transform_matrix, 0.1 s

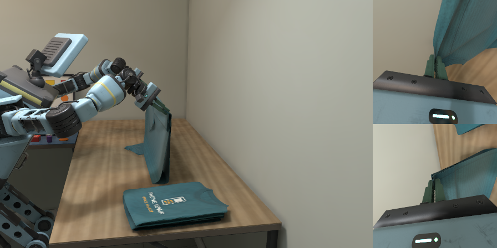R 680 -314 1120, 78 1 -63, -63 0 -78, 4. L 678 315 1124, 79 1 -62, -62 0 -79, 5. Base. Camera 435 -1766 1425, 22 95 -24, 98 -22 3
right matrix: 0.005 -0.626 0.780 0.680 -1.000 -0.001 0.006 -0.314 -0.003 -0.780 -0.626 1.120; gripper: 0.004
left matrix: 0.009 -0.618 0.786 0.678 -1.000 -0.001 0.010 0.315 -0.005 -0.786 -0.618 1.124; gripper: 0.005
base: 0.000 0.000 0.000

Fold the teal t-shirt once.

right matrix: 0.005 -0.632 0.775 0.697 -1.000 -0.002 0.005 -0.314 -0.001 -0.775 -0.632 1.107; gripper: 0.002
left matrix: 0.009 -0.625 0.781 0.695 -1.000 -0.002 0.009 0.316 -0.004 -0.781 -0.625 1.110; gripper: 0.000
